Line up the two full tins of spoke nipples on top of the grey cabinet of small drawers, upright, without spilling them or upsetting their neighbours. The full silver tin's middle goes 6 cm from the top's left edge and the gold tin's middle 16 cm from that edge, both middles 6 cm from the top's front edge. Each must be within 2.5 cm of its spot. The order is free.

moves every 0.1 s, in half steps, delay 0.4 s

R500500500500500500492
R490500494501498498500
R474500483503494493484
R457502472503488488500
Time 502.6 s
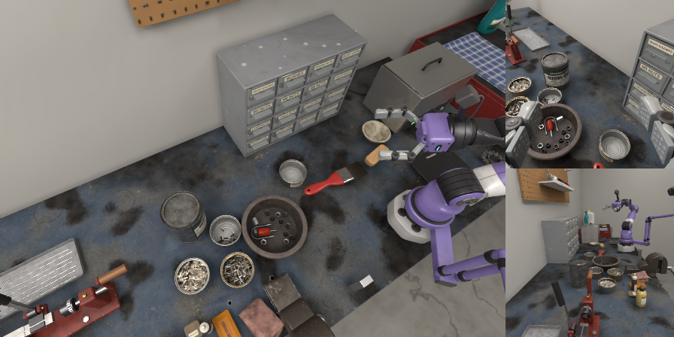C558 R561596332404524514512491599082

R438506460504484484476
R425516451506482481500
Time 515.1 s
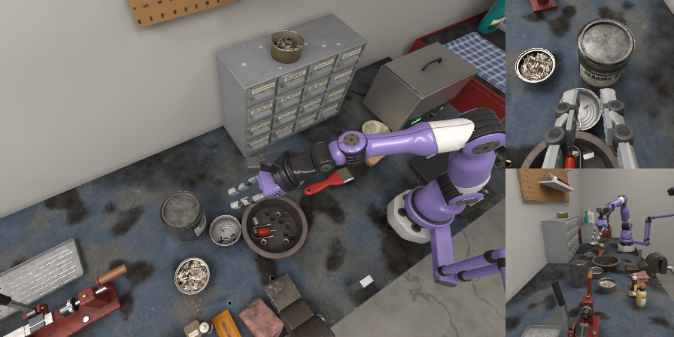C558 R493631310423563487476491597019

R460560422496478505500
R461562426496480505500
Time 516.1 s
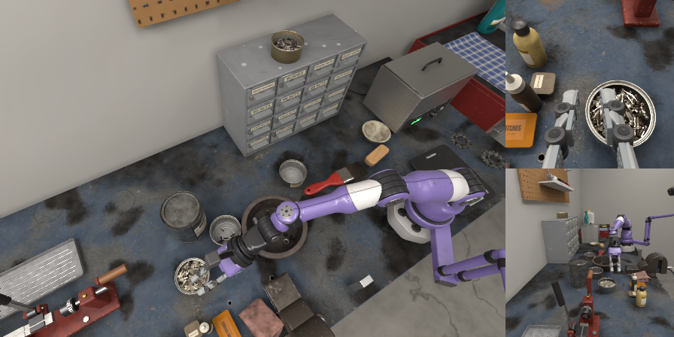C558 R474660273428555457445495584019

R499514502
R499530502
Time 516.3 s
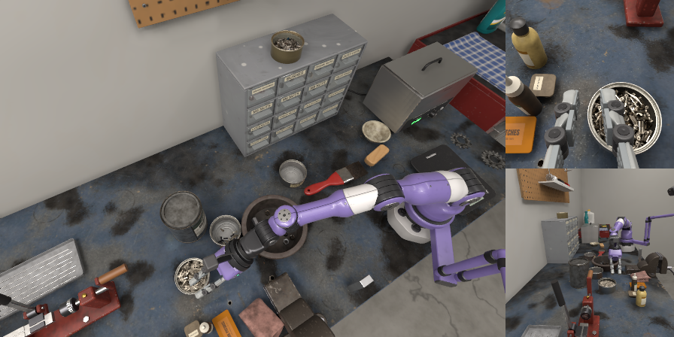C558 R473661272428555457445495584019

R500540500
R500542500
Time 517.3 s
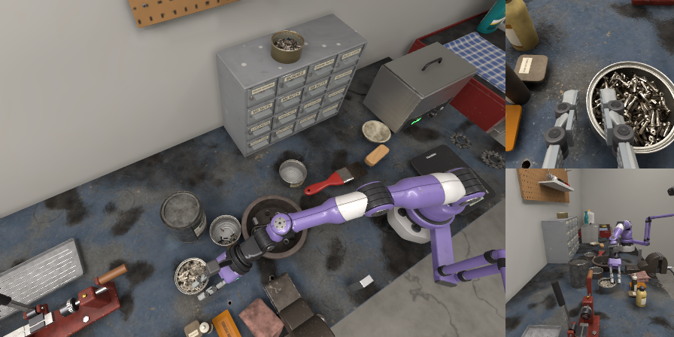C558 R473673272428554457445495584019

hold
hold
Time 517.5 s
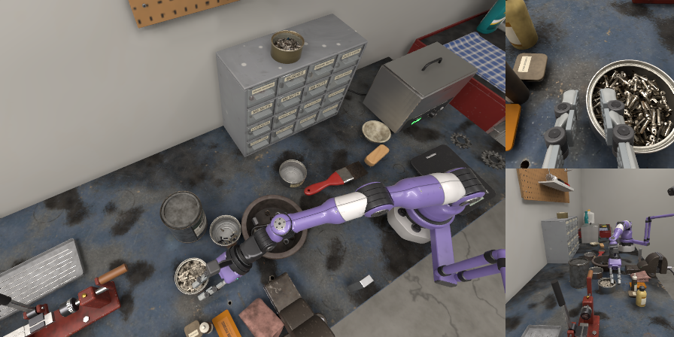C558 R472674272428554457445495584019

hold
hold
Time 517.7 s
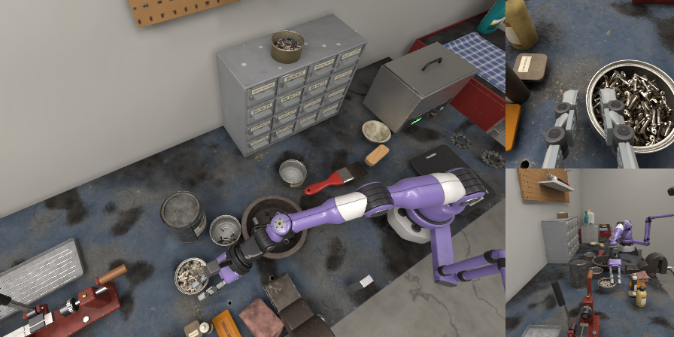C558 R472674272428554457445495584019

hold
hold
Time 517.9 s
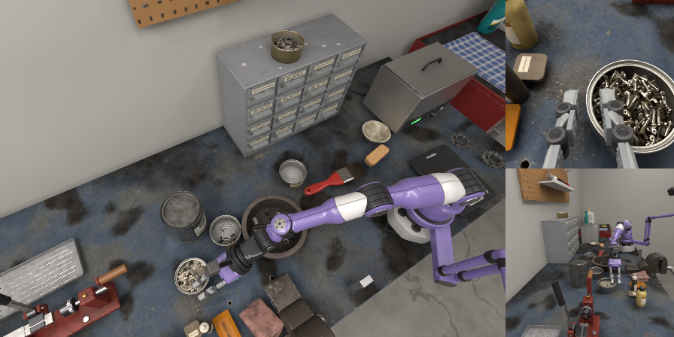C558 R472674272428554457446495584012

hold
hold
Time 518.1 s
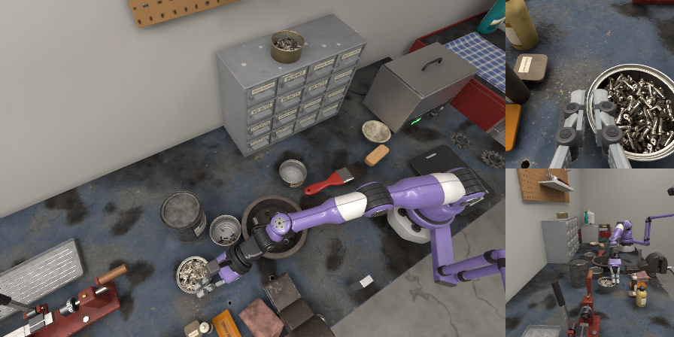C558 R472674272428554456445495584005

R500484500
R500464500
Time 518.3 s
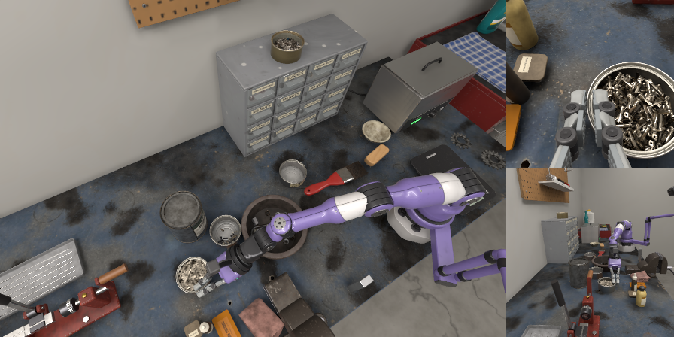C558 R472674272428554456445495584005

R499434502
R504416506
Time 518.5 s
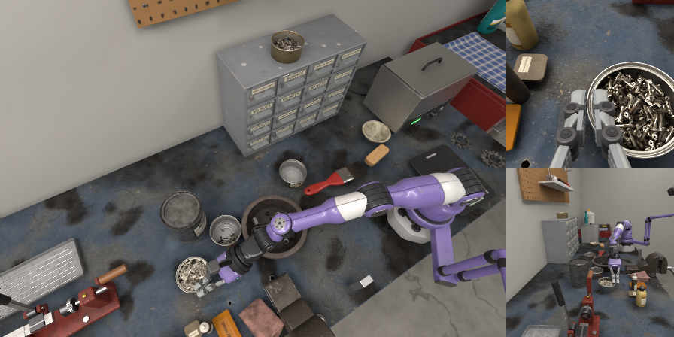C558 R472674272428554456446495584005

R509406514
R512408520499502502500
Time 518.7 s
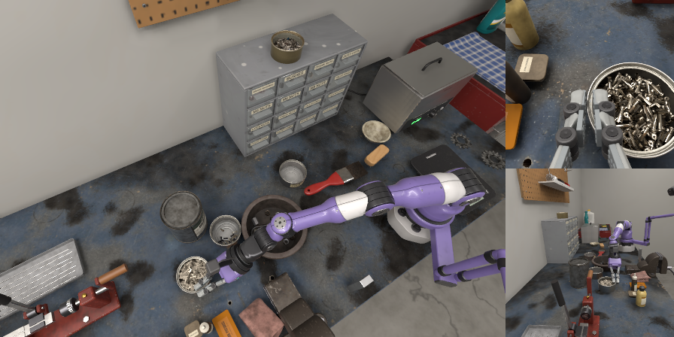C558 R473672272429555457446495584005

R512422518
R509440514502502501500
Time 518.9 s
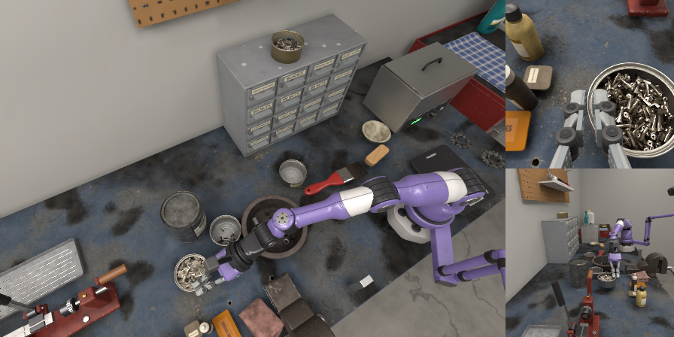C558 R473664272428555457446495584005

R503468508
R499488502
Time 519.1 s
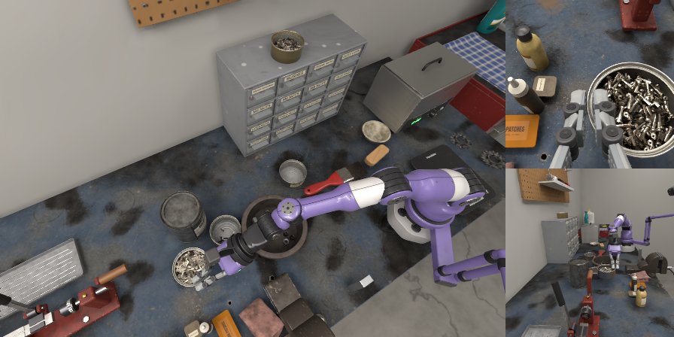C558 R475654274428555457446495584005

R500498500
R500498500499500502500
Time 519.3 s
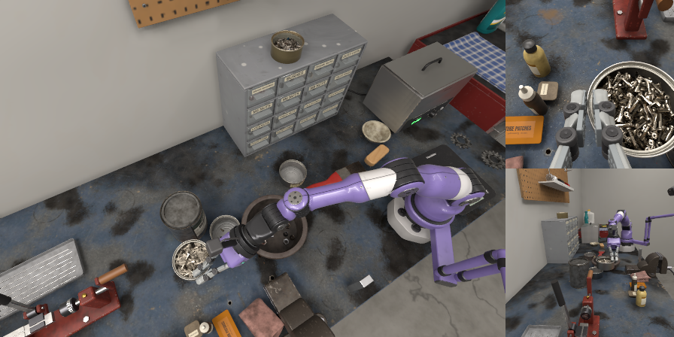C558 R476646276428555458447495585005

hold
hold
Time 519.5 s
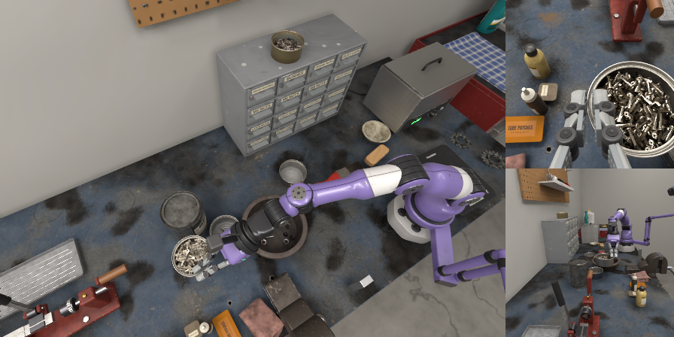C558 R476644277428555458447495585005

hold
hold
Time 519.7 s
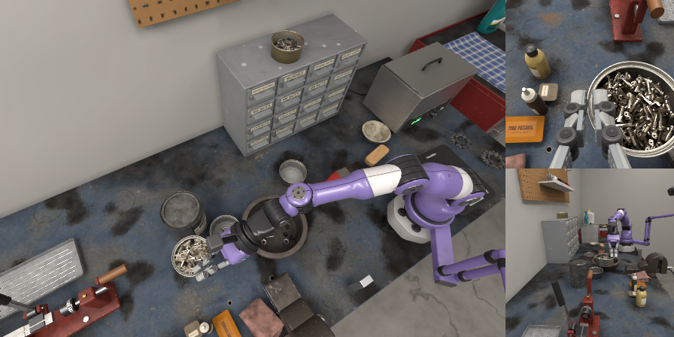C558 R476644277428555458447495585005

R505488515502504501500
R512476530502510501500
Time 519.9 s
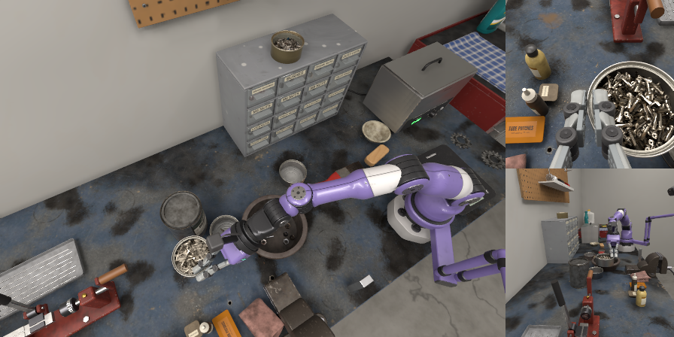C558 R476644277428555458447495585005

R518464548504516501500
R522454563506520502500
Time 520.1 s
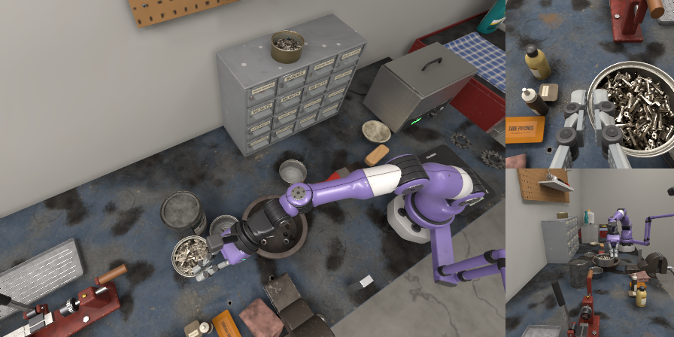C558 R476644277428555458447495585005

R526446575507524503500
R528440582507526503500
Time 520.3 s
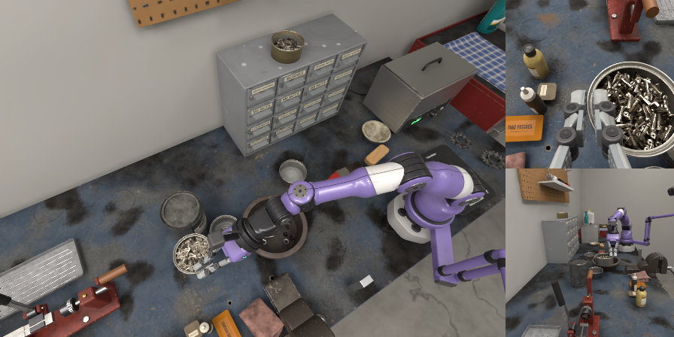C558 R477643279427555460449495586005

R529440585508526501500
R531438585508526501500
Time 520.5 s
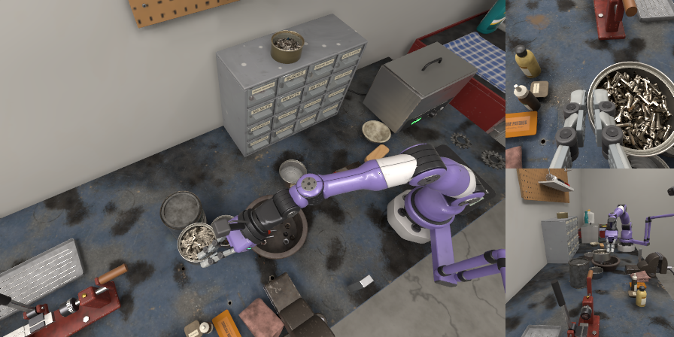C558 R479638285424555466455494589005

R532440586506528500500
R531438585506528500500
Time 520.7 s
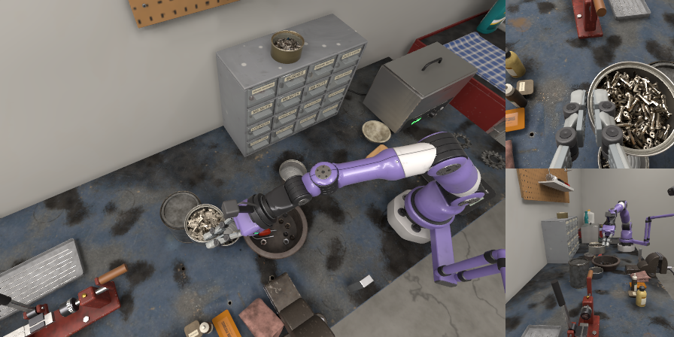C558 R483632293421555474464491593005

R530438587506530500500
R531438585504530501500
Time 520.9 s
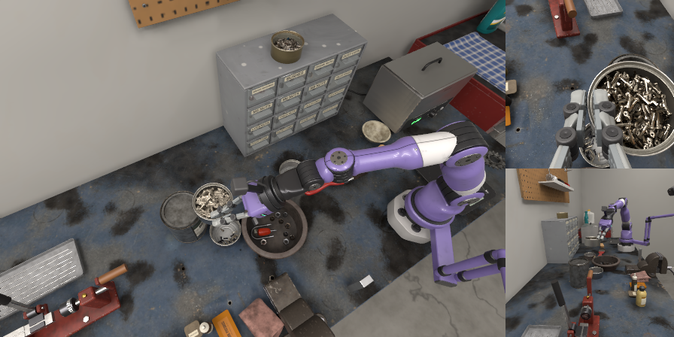C558 R486626302419556484473489596005

R532440586500530500500
R532440586498532499500
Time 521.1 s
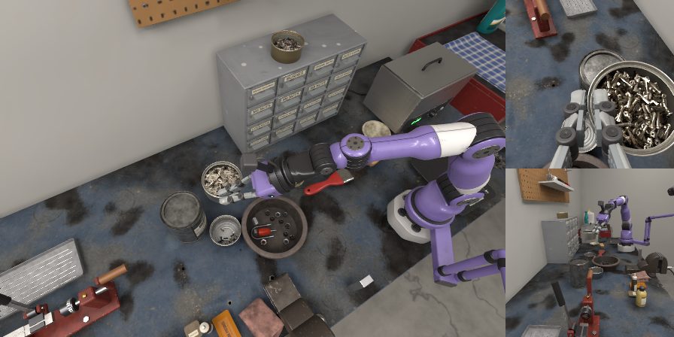C558 R490619312417556494484487598005

R532440588497536501500
R529442589497536503500
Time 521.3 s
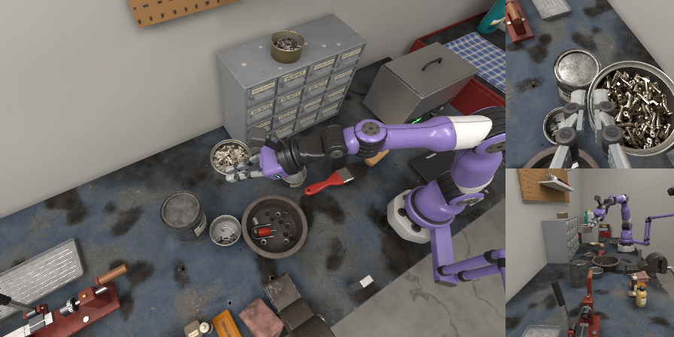C558 R493612321417556505495485599005

R522450595495534502500
R514462600495534502500
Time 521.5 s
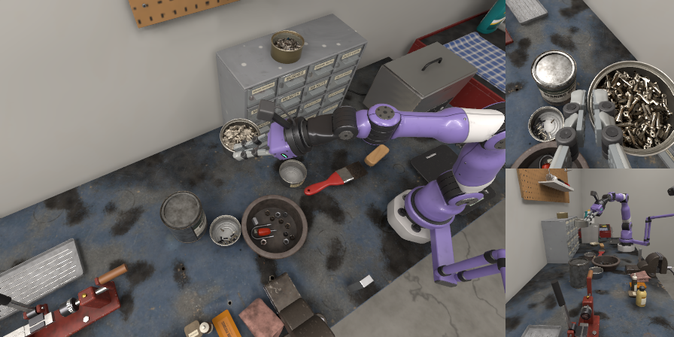C558 R497606331419557514507486599005

R503478605494532504500
R494490607496528505500
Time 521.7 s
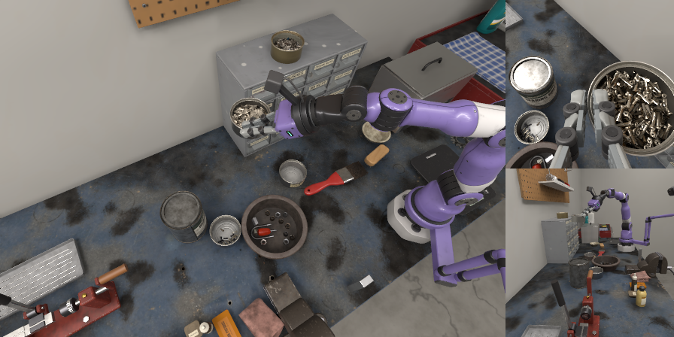C558 R500599340421557524520487597005

R484504605497524503500
R478512599497520501500
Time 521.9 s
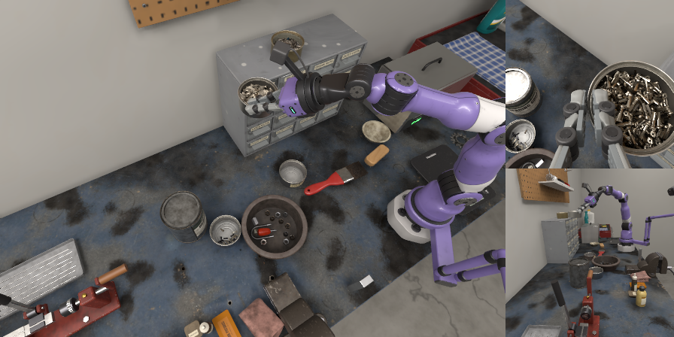C558 R503595351425557532532490594005

R479514580499516502500
R484512561499512504500
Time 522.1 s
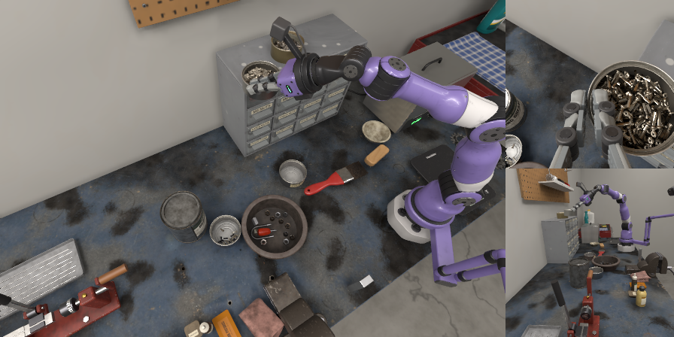C558 R503593362428557539543493590005

R489514539
R493516523503502499500
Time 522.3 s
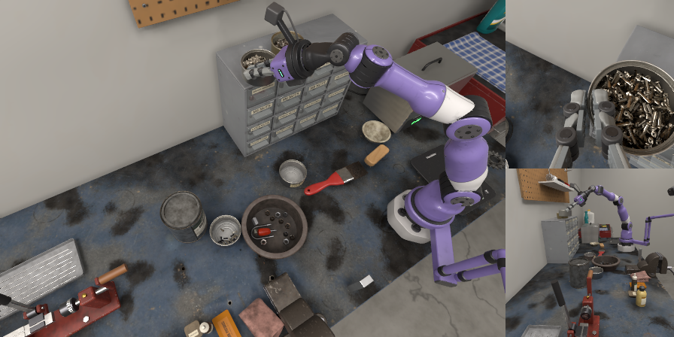C558 R500594374431558544550495586005

R497510512
R500506504503500499500
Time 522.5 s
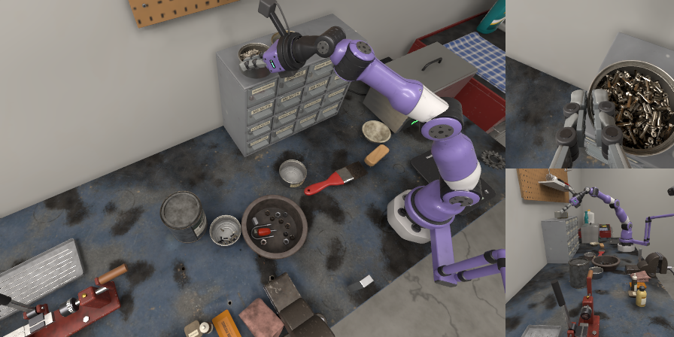C558 R498595382433557547555496583005

hold
hold
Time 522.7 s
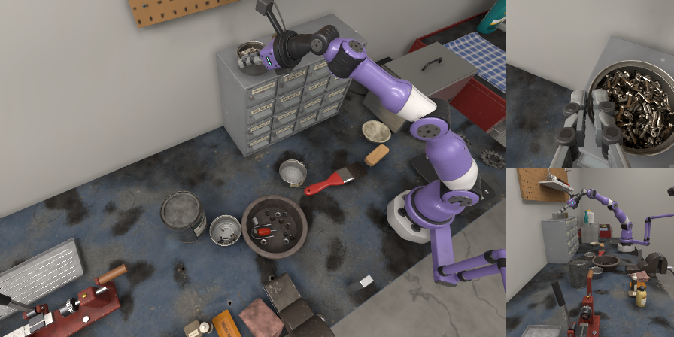C558 R497597385433557548556497583005

hold
hold
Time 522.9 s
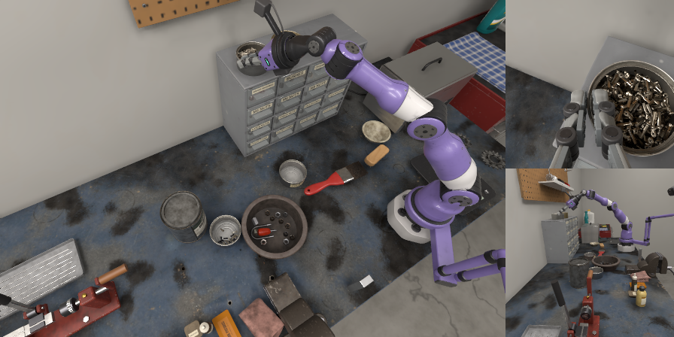C558 R497598386434557548556496583005

R500502500503500499516
hold
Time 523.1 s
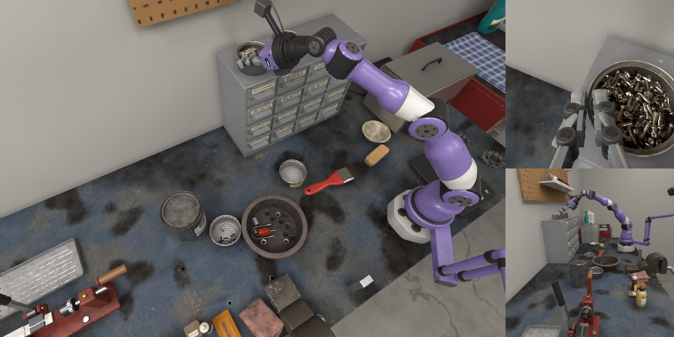C558 R497598386434557548556495583005

R500502500500500500500
hold
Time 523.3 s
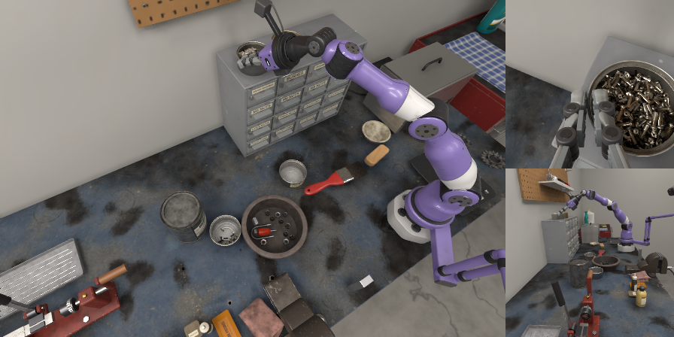C558 R497598386434557548556495583005

hold
hold
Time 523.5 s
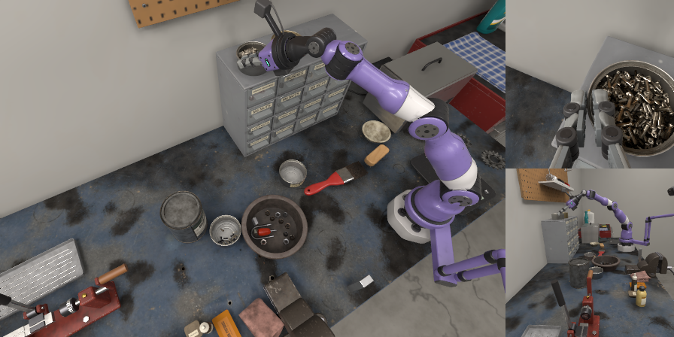C558 R497598386434557549556495583005

hold
hold
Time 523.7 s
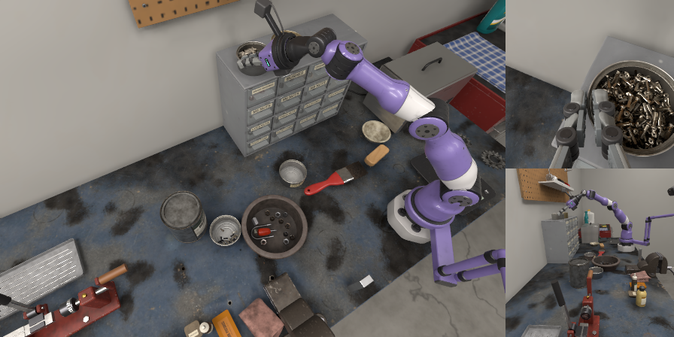C558 R497599386434557548556495583007

hold
R505496498
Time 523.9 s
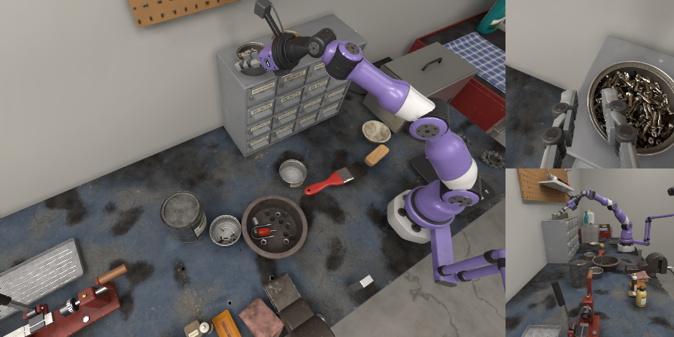C558 R497599386434557549556495583022

R511488494
R515482489
R520480487
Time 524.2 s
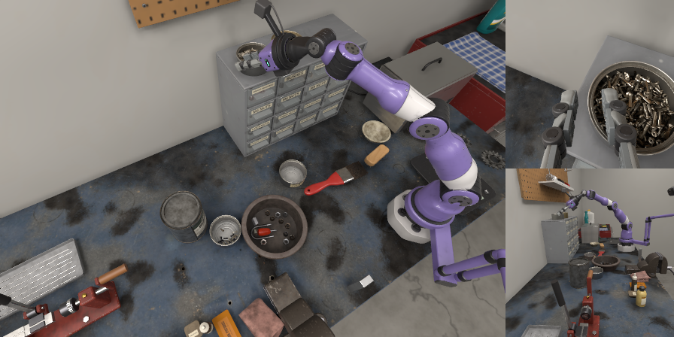C558 R497599386434557549556495583022

R526482484
R530486480501498498538
